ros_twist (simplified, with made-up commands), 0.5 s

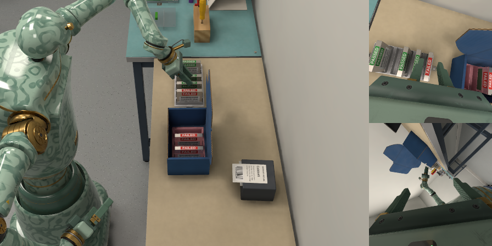R 287 -325 91, 50 86 -7, -52 24 -82, 110. L 572 207 136, 57 0 -82, 0 -100 0, 34. Base. Camera 536 -1103 1375, 1 66 -75, 100 -1 0

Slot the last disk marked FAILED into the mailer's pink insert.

right_twist: {linear: {x: 0.000, y: 0.000, z: 0.000}, angular: {x: 0.00, y: 0.00, z: 0.00}}
right_gripper: {position: 0.110}
left_twist: {linear: {x: 0.005, y: -0.002, z: -0.108}, angular: {x: 0.00, y: 0.00, z: 0.00}}
left_gripper: {position: 0.034}
cmd_vel: {linear: {x: 0.000, y: 0.000}, angular: {z: 0.000}}
